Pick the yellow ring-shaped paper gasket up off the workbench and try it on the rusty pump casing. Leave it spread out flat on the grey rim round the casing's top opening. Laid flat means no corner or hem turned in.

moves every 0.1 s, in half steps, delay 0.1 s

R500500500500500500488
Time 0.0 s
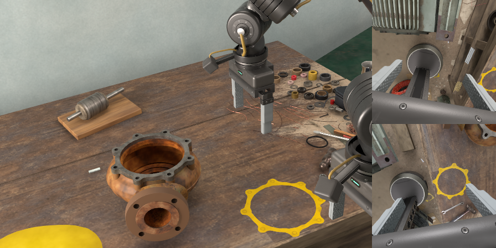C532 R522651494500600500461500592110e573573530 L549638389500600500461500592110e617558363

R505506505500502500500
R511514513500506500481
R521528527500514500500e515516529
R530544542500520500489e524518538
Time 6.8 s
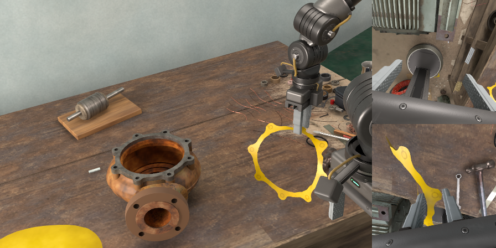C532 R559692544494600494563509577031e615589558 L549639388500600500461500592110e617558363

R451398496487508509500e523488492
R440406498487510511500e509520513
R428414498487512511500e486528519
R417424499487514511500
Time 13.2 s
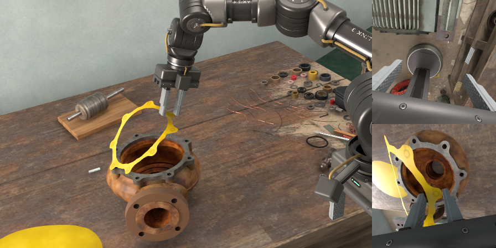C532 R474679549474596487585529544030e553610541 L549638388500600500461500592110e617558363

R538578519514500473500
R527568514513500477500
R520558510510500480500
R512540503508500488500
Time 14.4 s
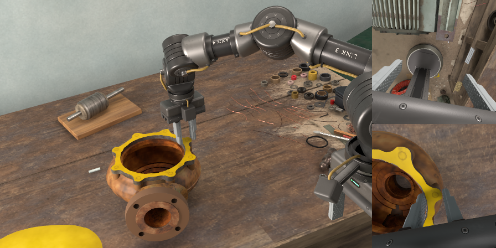C532 R482702553501600500589500546030e541618530 L549639388500600500461500592110e617558363

hold
hold
R498500499500500500511
hold
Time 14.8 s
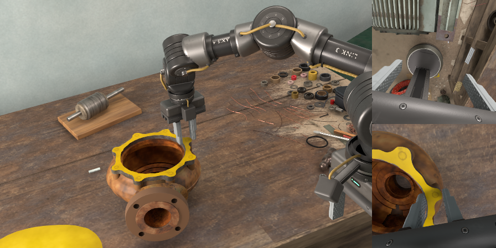C532 R482702553500600500589500546030e541618531 L549639388500600500461500592110e617558363

hold
hold
R502494499
R502484501
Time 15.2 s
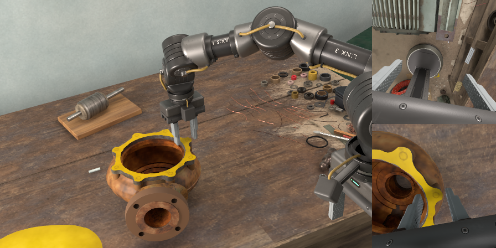C532 R482702553500600500589500546041e540619530 L549639388500600500461500592110e617558363

R504468501500500500517
R506452502
R513438506500500500534
R524424511
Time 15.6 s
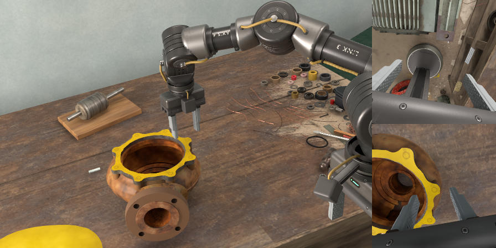C532 R483694553500600500589500546063e541615530 L549639388500600500461500592110e617558363

R535420516500500500523
R540424520e537444517
R540438520501500498520e536448512
R531456515e529458506
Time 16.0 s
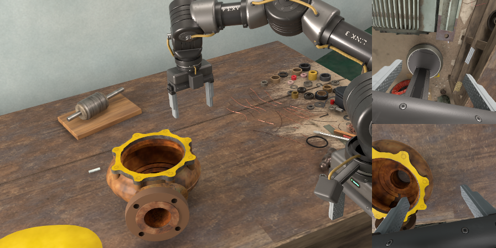C532 R490679557500600499589501546100e547605533 L549639388500600500461500592110e617558363

R518476509e520476504
R507490504
hold
hold
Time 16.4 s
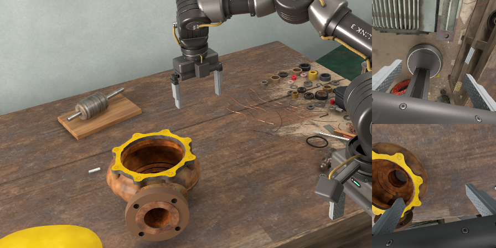C532 R493674559501600500589500545109e551599534 L549639388500600500461500592110e617558363

hold
hold
hold
hold
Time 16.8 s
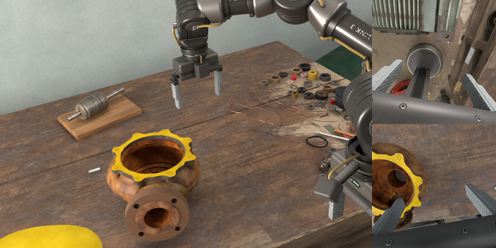C532 R493674559501600500589500545109e551599534 L549639388500600500461500592110e617558363

hold
hold
hold
hold
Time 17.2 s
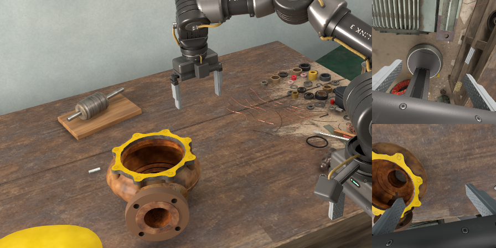C532 R493674559501600500589500545109e551599534 L549639388500600500461500592110e617558363

done
